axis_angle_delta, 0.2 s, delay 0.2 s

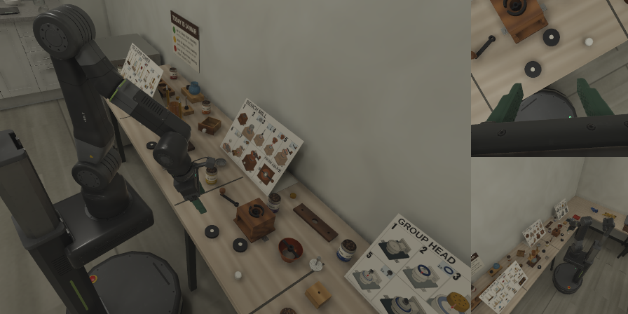R 260 -298 267, 31 -21 -93, -56 -83 0, 73. Base. Camera -124 -809 982, 55 54 -64, 74 -67 7

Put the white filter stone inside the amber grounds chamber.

position: 0.0 0.0 0.0; rotation: -0.84 0.53 0.04 0.1
base: -1.9 -6.8 0.0
